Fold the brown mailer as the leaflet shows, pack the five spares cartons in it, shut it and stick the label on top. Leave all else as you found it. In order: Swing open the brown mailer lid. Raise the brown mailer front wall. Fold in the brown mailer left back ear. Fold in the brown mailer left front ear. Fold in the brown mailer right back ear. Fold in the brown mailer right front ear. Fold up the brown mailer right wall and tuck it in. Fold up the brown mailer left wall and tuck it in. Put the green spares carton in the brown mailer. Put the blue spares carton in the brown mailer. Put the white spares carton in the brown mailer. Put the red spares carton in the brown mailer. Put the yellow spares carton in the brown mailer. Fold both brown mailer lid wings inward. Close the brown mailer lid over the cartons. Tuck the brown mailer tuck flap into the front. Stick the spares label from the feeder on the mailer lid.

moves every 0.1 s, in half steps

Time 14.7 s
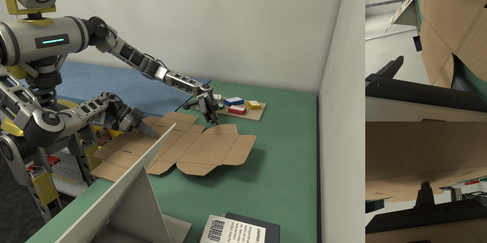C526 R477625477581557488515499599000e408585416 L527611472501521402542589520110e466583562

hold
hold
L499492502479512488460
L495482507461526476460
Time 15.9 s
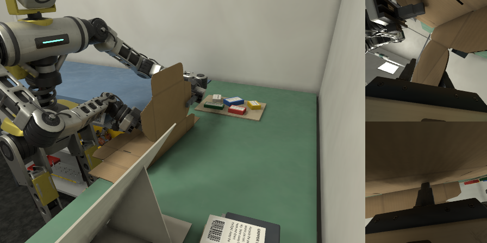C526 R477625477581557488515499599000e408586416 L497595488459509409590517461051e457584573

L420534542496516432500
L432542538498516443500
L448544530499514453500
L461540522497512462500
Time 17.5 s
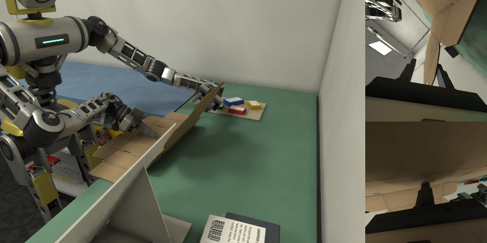C526 R477625477581557488515499599000e408586416 L521598488463493407578552465050e473581550

R462466496489492524500e516472484 L538504582513486509500
R447460507480476530500 L514504575534486521500
R431478516469460537500 L490506549553490536500
R423496517463450540500 L471512531566490548500e464468604
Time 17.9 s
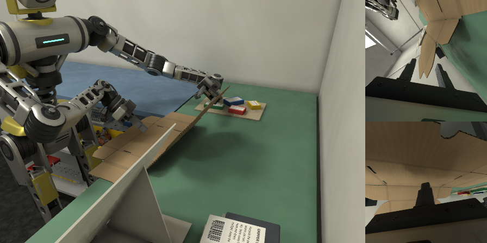C526 R466619478570571491497515599000e412580413 L524599503471509405570570485050e470577562

R418500516462446542500 L459514528573486553500e467444604
R414500519460446543500 L450514526577484553500
R411498519460446543500 L448516522580482553500
R411498516458444544500e531466529 L439522504570484539500
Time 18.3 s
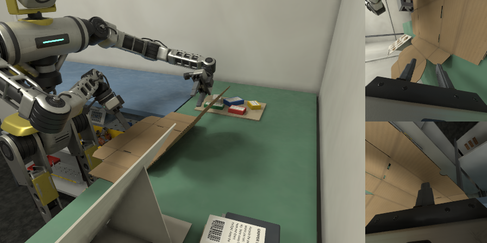C526 R449619482549587492454534582000e417573414 L514602508469549418537585537050e466564580

R410496514458442544500 L425528478550490515500
R433496509469458534500 L414534455536498498500
R468498504486480517500 L412538441531500490500
R492500502 L413540433531502490500
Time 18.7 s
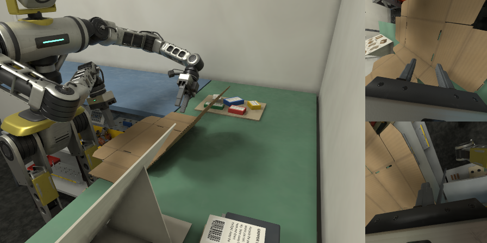C526 R436619484533593485425535556000e421569420 L497609500471571436532570564050e463557585

L414538431530502489500
L437526447521500490500
L473510476
L495502497
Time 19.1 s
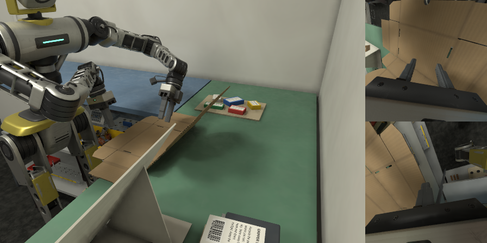C526 R435619484532593484425535556000e421569420 L484615489475582448536557574050e465562582

hold
L500500500500500500460
R500526500500502500500 L502500501500500500460
R499566502500504500500 L502500501500500500460
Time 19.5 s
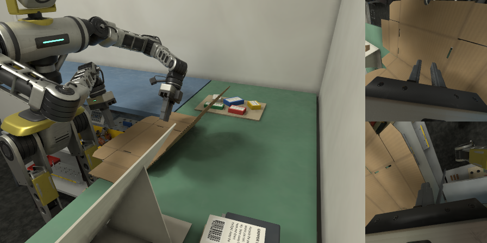C526 R435620484532593484425535556000e421569420 L484615489475582448536557574010e465561582

R508576496500504500500
R525556485
R527530485 L495514487500502500500
L486534468500504500500
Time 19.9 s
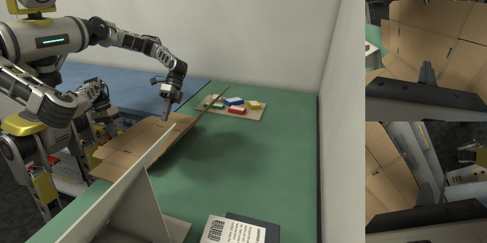C526 R439632482532593483426535558000e418573419 L485615489476582448536557574000e466563581

L483546464500504500500
L488544475500502500500
L494540488
L498536496
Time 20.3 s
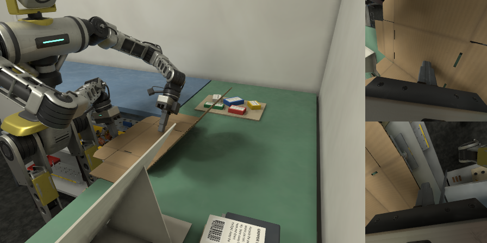C526 R439633482532593484426535557000e418573419 L482625483474582449537557573000e466570576

R503486499 L500526500
R508466496 L501520503
R517452493
R526446487
